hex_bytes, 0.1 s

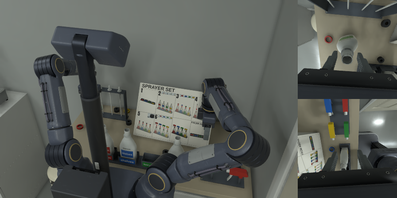R 236 754 843, 0 100 0, -20 0 -98, 52. L -316 855 1193, 0 100 0, 97 0 -24, 52. Base. Camera 1891, 0 57 82, 100 1 0

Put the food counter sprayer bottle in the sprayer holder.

80080080080080080086A8007FF7FB800800800E3C800800800
